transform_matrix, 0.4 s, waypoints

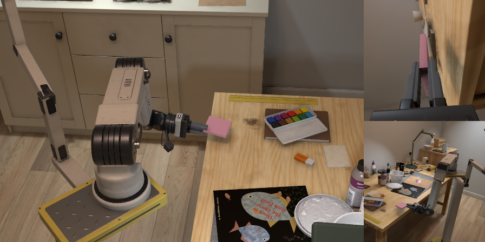R 542 242 53, 68 -72 -13, -9 9 -99, 9. Camera -288 -844 1209, 44 64 -63, 80 -60 -5
matrix: -0.729 -0.089 0.679 0.542 -0.685 0.092 -0.723 0.242 0.001 -0.992 -0.128 0.053; gripper: 0.009

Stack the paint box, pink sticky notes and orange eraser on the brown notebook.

matrix: -0.414 -0.187 0.891 0.664 -0.910 0.083 -0.406 0.162 0.002 -0.979 -0.205 0.085; gripper: 0.000
